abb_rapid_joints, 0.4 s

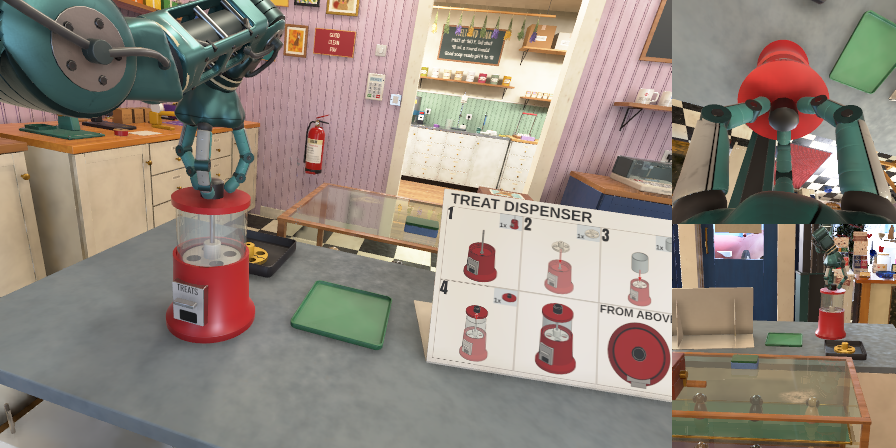R joints 25 53 59 41 -104 107, 613 -170 246, 0 -1 -100, -48 -88 1, 37, tips 0 -28 153, 23 13 152, -22 13 153. Torso joints 818. Base. Camera 49 -312 410, 93 -10 -35, -6 -99 12
MoveAbsJ [24.7,52.7,58.9,40.8,-103.7,106.9], vmax, fine, tool0;
g_MoveTo 36.9;
Set_thumb [0.0,-27.6,152.5];
Set_index [23.1,13.3,152.2];
Set_middle [-22.5,13.0,152.7];
Set_torso [818.2];
Set_base [0.0,0.0,0.0];

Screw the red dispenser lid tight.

MoveAbsJ [24.5,61.0,40.9,40.6,-111.7,82.7], vmax, fine, tool0;
g_MoveTo 15.3;
Set_thumb [0.0,-13.3,147.6];
Set_index [6.7,3.6,145.2];
Set_middle [-4.6,2.5,144.7];
Set_base [-0.2,0.0,0.0];
